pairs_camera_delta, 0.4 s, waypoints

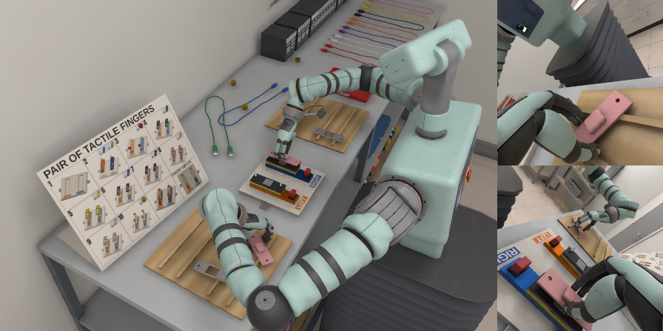R 109 -35 1402, -5 76 65, -51 54 -67, 16, tips 13 24 105, 18 53 105, 3 54 106. L 22 203 1214, 1 73 69, -91 29 -29, 39, tips 13 -14 105, 17 -65 105, 3 -66 105. Base. Camera 1847, 1 -74 -68

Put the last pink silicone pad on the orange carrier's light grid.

R: position x=-1 y=+2 z=-1 rotation rx=-0.7 ry=+0.3 rz=-0.4 grip=-15 thumb thumb_x=+1 thumb_y=+6 thumb_z=-2 index index_x=+0 index_y=-3 index_z=-1 middle middle_x=+0 middle_y=-1 middle_z=+0 | L: position x=+0 y=+1 z=+1 grip=-1 thumb thumb_x=+0 thumb_y=+0 thumb_z=+0 index index_x=+0 index_y=+0 index_z=+0 middle middle_x=+0 middle_y=+0 middle_z=+0 | base forward=+0 left=+0 turn_left=+0.0
